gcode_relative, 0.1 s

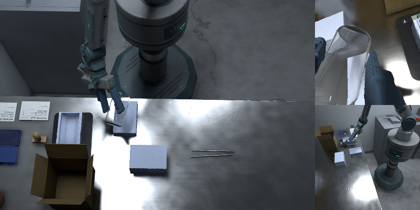R 277 -516 172, 57 -32 -76, -82 -34 -47, 66. Camera 908 -843 1758, -29 28 -92, 69 72 0

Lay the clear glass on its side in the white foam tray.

G91 G1 X-13.7 Y-14.3 Z-0.3 A-3.1 B1.5 C2.2 S56.1
